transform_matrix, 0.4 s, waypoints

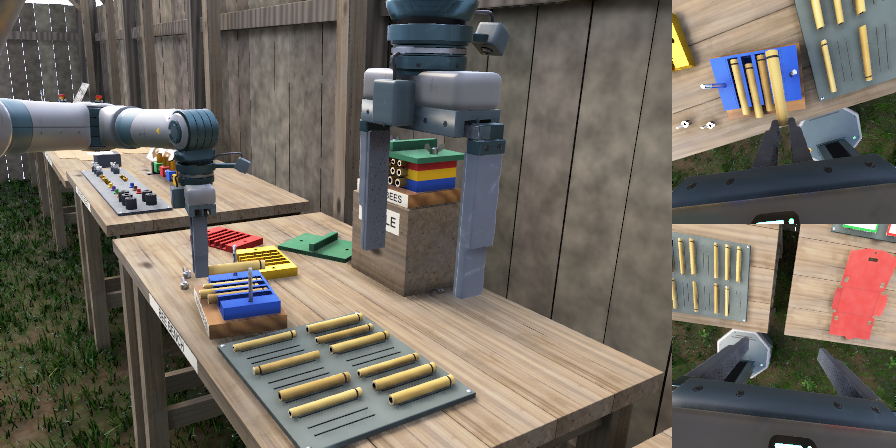R 482 -361 322, 0 0 -100, 0 -100 0, 128. L 466 248 112, 0 0 -100, -17 -99 0, 18. Base. Camera 159 -754 495, 49 82 -28, 86 -51 2
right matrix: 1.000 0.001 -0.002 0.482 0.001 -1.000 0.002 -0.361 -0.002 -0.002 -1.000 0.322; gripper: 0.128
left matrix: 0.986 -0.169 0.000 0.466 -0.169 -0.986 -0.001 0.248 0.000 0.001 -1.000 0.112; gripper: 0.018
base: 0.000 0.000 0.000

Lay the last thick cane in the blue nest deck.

right matrix: 1.000 0.001 -0.001 0.482 0.001 -1.000 0.001 -0.361 -0.001 -0.001 -1.000 0.321
left matrix: 0.986 -0.169 0.001 0.466 -0.169 -0.986 -0.002 0.250 0.002 0.001 -1.000 0.055; gripper: 0.010
